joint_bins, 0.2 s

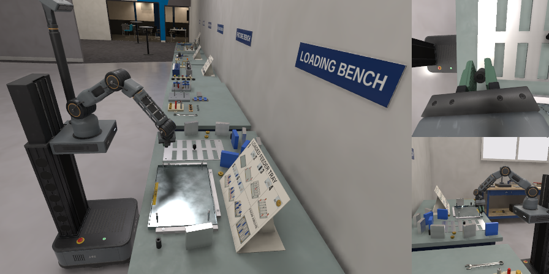R joints 22 49 88 34 67 40, 522 -82 107, -8 58 -81, 99 14 0, 19. Torso joints 589. Base. Camera 580 -1260 779, 13 87 -47, 99 -13 4

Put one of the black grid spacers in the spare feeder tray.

146 134 109 117 146 123 0 128 128 128 128
